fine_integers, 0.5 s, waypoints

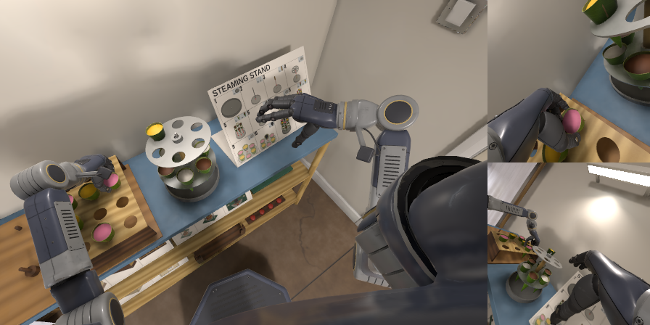R 410 -230 313, 35 45 -82, 50 65 57, 96, tips 15 -12 123, 21 106 124, 4 106 125, -13 107 122, -28 104 102. L 550 248 124, 0 0 -100, -98 22 0, 29, tips 15 -15 124, 15 -75 125, 6 -44 74, -10 -40 65, -22 -39 59. Base. Camera 99 -24 734, 51 -19 -84, -34 -94 0
40990,-23022,31259,9136,26730,8422,9600,1494,-1204,12306,2110,10566,12424,396,10634,12532,-1254,10670,12162,-2815,10437,10222,54974,24849,12396,-19621,24486,5,2922,1481,-1515,12415,1514,-7505,12512,601,-4368,7370,-995,-4014,6505,-2156,-3904,5873,0,0,0

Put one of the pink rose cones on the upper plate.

40971,-23001,31274,9134,26727,8423,9600,1492,-1200,12307,2112,10562,12425,393,10631,12533,-1256,10666,12164,-2816,10434,10224,54965,24607,20825,-19623,24488,8,1422,1546,-1937,12377,1585,-6871,12442,603,-4370,6941,-994,-4066,6132,-2125,-4036,5528,-3,-1,1
